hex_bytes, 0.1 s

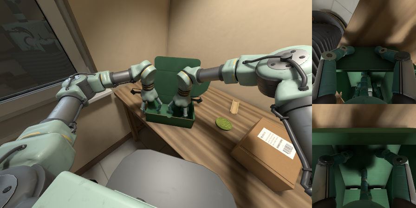R 138 478 412, 0 100 -1, -66 -1 -75, 62, tips 0 -39 147, 34 20 147, -34 20 146. L -32 458 429, 5 100 -1, -32 3 95, 59, tips 0 38 146, 31 -17 146, -34 -19 146. Base. Camera 496, 0 70 71, 100 0 0

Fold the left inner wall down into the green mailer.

8008008008008008008DA80080080080080080080080080080680480F7F18107FFABE8007F48017DD81D7F1800800800800800800
